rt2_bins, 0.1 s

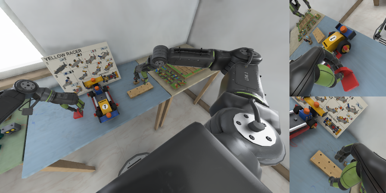R 480 -260 182, 1 2 -100, 98 18 1, 48, tips 15 16 124, 24 80 126, 6 79 125, -10 40 66, -21 39 60. L 537 135 97, 0 1 -100, 24 97 1, 6, tips 15 -37 124, 23 -58 125, 6 -58 125, -10 -41 57, -21 -41 52. Base. Camera 87 -41 588, 53 -33 -78, -53 -85 0

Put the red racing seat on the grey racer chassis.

0 128 128 128 128 128 128 137 128 126 128 128 131 129 128 131 128 128 128 128 128 128 128 134 118 135 127 129 162 255 128 128 128 128 128 128 128 128 128 128 128 128 128 127 128 128 128 128
